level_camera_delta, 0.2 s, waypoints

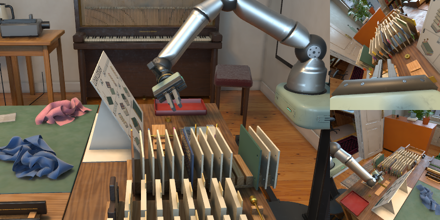R 39 433 1188, 23 37 -90, -83 56 1, 13. Base. Camera 575, 0 35 94, 100 -1 0

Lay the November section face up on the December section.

R473507415490492547500 B500501500
